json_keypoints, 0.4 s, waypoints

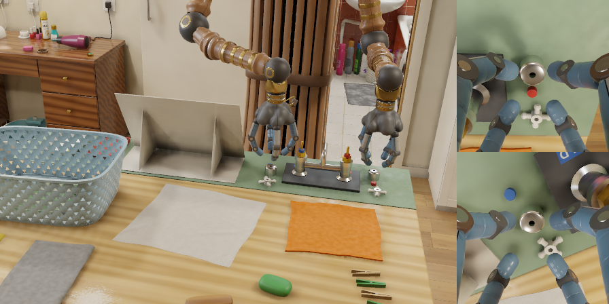R 539 96 89, 0 0 -100, 92 38 0, 59, tips 0 -39 179, 40 -1 179, 0 39 179, -39 0 179. L 444 433 78, 0 0 -100, -79 61 0, 53, tips 0 37 178, 36 0 178, 0 -36 179, -37 0 179. Base. Camera 2168 461 899, -85 -27 -44, -32 95 2
{"right": {"points": [539.0, 95.3, 208.8, 502.8, 80.6, 88.7, 576.0, 110.8, 89.0], "thumb": [0.0, -39.4, 178.7], "index": [39.6, -0.6, 178.5], "middle": [-0.3, 39.4, 178.7], "ring": [-39.3, -0.2, 178.6]}, "left": {"points": [444.3, 433.5, 198.2, 415.3, 455.6, 78.1, 473.3, 410.7, 78.2], "thumb": [0.0, 36.5, 178.4], "index": [36.4, 0.5, 178.4], "middle": [-0.2, -36.4, 179.0], "ring": [-37.0, 0.0, 179.1]}, "base": [0.0, 0.0, 0.000]}

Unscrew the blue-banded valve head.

{"right": {"points": [535.9, 112.8, 259.4, 498.7, 126.8, 139.4, 572.7, 97.8, 139.4], "thumb": [0.0, -40.0, 178.7], "index": [39.7, -0.6, 178.5], "middle": [-0.3, 40.1, 178.8], "ring": [-40.1, -0.2, 178.6]}, "left": {"points": [445.3, 434.0, 198.4, 415.6, 456.3, 78.4, 474.2, 411.0, 78.4], "thumb": [0.0, 37.1, 178.4], "index": [36.5, 0.5, 178.3], "middle": [-0.2, -37.5, 179.0], "ring": [-36.9, -0.1, 179.2]}}
